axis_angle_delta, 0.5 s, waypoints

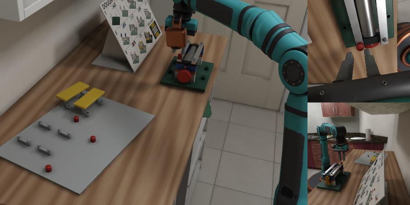R 642 -324 150, 0 0 -100, -98 -22 0, 23. Camera 91 934 807, 38 -74 -55, -87 -49 6

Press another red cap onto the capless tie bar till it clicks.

position: 6.9 18.1 0.1; rotation: -0.01 -0.02 -1.00 12.3; gripper: 2.7
